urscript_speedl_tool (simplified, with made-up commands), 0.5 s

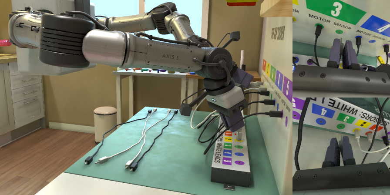R 225 218 669, 42 90 12, -30 1 95, 10. L 287 125 779, 83 44 -35, -29 -19 -94, 10. Base. Camera 323, 0 22 98, 100 -1 0

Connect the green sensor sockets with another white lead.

right: speedl(in_tool([0.006, 0.001, 0.023, 0.00, -0.01, 0.02]), a=5)
right: rq_move(254)
left: speedl(in_tool([-0.020, -0.007, 0.046, 0.00, 0.00, 0.00]), a=5)
left: rq_move(254)
set_base([0.000, 0.000, 0.000])
